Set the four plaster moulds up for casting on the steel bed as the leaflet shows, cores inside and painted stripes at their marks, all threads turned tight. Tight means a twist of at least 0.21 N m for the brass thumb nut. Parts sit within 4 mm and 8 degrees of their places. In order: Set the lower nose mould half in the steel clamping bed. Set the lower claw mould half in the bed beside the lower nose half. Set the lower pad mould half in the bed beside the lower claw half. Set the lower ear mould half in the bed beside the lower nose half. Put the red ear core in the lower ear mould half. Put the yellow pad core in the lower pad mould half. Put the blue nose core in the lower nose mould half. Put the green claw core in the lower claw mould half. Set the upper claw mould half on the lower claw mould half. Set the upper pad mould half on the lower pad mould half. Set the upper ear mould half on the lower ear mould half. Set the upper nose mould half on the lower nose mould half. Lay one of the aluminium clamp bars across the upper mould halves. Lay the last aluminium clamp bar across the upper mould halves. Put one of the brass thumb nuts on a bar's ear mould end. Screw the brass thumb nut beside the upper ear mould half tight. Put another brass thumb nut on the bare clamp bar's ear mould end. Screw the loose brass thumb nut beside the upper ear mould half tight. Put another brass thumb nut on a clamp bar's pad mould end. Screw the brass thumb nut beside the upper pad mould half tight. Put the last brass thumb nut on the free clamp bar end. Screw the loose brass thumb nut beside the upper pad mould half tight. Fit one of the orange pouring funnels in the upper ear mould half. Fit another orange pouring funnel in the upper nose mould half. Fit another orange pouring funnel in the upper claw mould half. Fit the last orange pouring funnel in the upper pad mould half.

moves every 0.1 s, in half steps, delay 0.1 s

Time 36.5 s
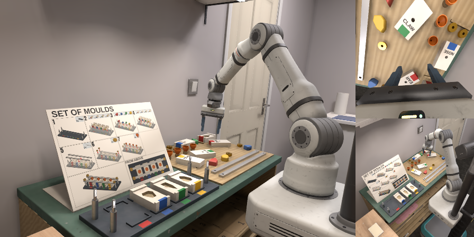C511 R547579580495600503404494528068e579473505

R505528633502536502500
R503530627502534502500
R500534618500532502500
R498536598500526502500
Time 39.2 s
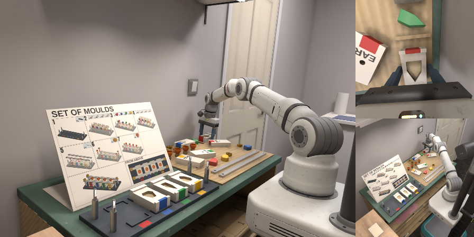C511 R549600624494600505424492565065e577520534

hold
R500494498
R500476496
R499452490500498500500
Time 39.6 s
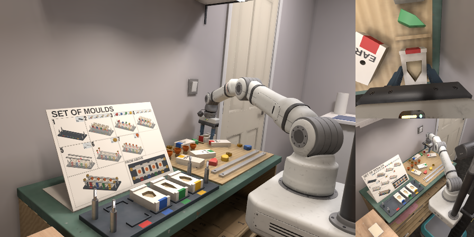C511 R549600623494600504424493565059e577520534

R492432455500490500500
R485424418500482500500
R479430388500478500500
R478444376500476498500
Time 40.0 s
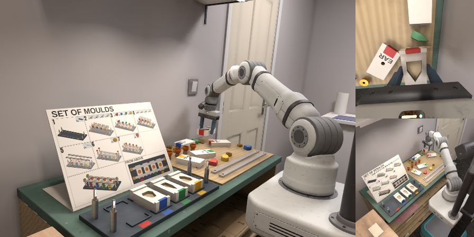C511 R546586612494600505419492558059e577503527

R475458369498474498500
R471464367498472498500
R471468367498472500500
R469472369498472500500
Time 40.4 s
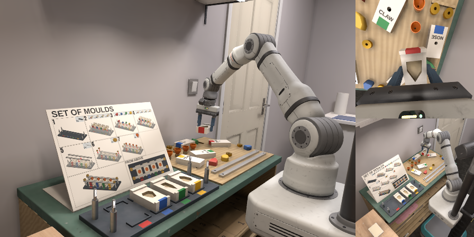C511 R541578585494600503409493541059e576479510

R467476369498472498500
R463478368498472498500
R463480368498472500500
R461482368498472500500
